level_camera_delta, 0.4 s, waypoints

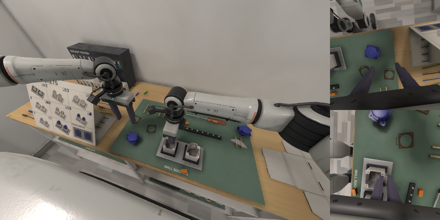R 33 489 255, -1 100 -2, 30 2 95, 12. L -191 429 336, 0 100 0, -95 0 30, 68. Base. Camera 545, 0 74 68, 100 0 0

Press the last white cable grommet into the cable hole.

R501501503503501499488 L501501501500500500500 B500500500
